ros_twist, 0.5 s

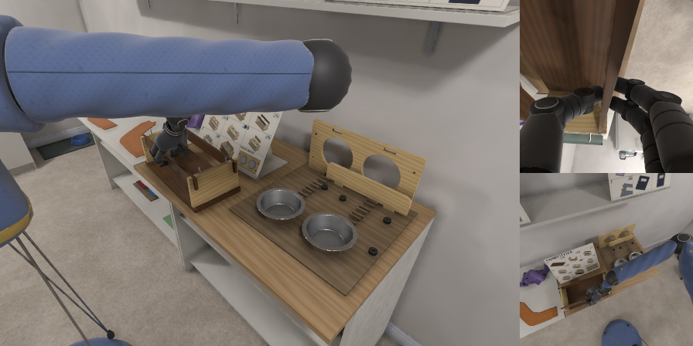R 625 21 125, 13 55 -83, -98 21 -1, 5, tips 0 -15 176, 15 14 178, -15 12 178. Base. Camera 55 -794 685, 68 48 -56, 57 -82 0

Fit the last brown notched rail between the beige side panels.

twist: {linear: {x: 0.001, y: 0.000, z: -0.001}, angular: {x: 0.00, y: 0.00, z: 0.00}}
gripper: {position: 0.029}
thumb: {thumb_x: 0.000, thumb_y: -0.032, thumb_z: 0.003}
index: {index_x: 0.000, index_y: 0.029, index_z: 0.002}
middle: {middle_x: 0.000, middle_y: 0.033, middle_z: 0.003}
cmd_vel: {linear: {x: 0.000, y: 0.000}, angular: {z: 0.000}}
